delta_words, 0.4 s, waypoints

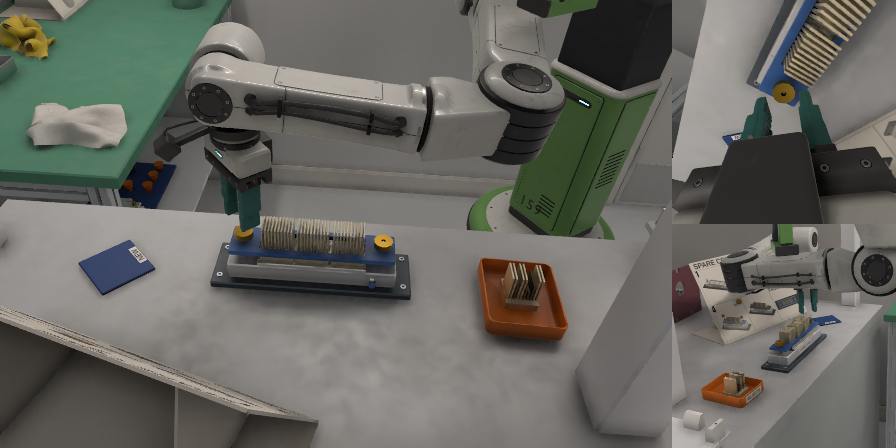R -113 494 600, 0 100 0, 61 0 -79, 33. Base. Camera 608, 3 65 76, 100 -4 0

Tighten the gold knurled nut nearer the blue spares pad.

R right 0 ccw 54 B500500500
